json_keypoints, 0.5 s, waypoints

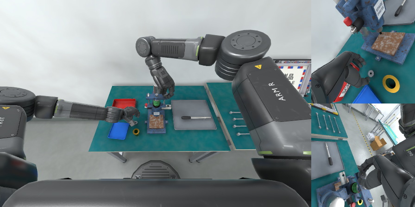R 432 -48 1059, 0 0 -100, -75 -66 0, 22, tips 13 28 124, 24 64 125, 7 67 126, -10 43 56, -22 42 51. L 420 146 811, -1 0 -100, -87 50 0, 41, tips 15 -19 125, 24 -75 125, 6 -75 125, -10 -40 66, -21 -39 59. Base. Head 0 52. Camera 71 1 1443, 61 0 -79, 0 -100 0
{"right": {"points": [432.0, -47.3, 1179.3, 447.4, -33.6, 1059.3, 415.8, -61.6, 1059.4], "thumb": [13.1, 28.2, 124.3], "index": [24.0, 64.0, 125.2], "middle": [7.4, 66.9, 125.6], "ring": [-9.8, 42.9, 56.0], "little": [-22.0, 42.2, 50.8]}, "left": {"points": [420.8, 145.9, 931.4, 393.6, 160.8, 811.5, 446.7, 130.4, 811.3], "thumb": [15.0, -18.9, 124.6], "index": [24.2, -75.2, 125.5], "middle": [6.2, -75.0, 125.4], "ring": [-9.6, -40.3, 65.9], "little": [-21.3, -39.3, 59.3]}, "base": [0.0, 0.0, 0.000], "head": [-0.001, 0.908]}

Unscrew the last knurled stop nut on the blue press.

{"right": {"points": [431.2, -48.0, 1179.4, 455.8, -54.5, 1059.4, 406.5, -40.6, 1059.4], "thumb": [14.5, 24.0, 124.3], "index": [23.8, 70.2, 125.4], "middle": [6.3, 69.9, 125.6], "ring": [-9.7, 40.8, 62.3], "little": [-21.5, 40.0, 55.6]}, "left": {"points": [421.0, 146.0, 931.2, 393.8, 161.0, 811.3, 447.0, 130.6, 811.1], "thumb": [15.1, -19.5, 124.7], "index": [24.2, -74.4, 125.4], "middle": [6.1, -74.6, 125.4], "ring": [-9.7, -40.3, 65.3], "little": [-21.2, -39.3, 59.4]}, "base": [-0.1, 0.0, 0.000]}
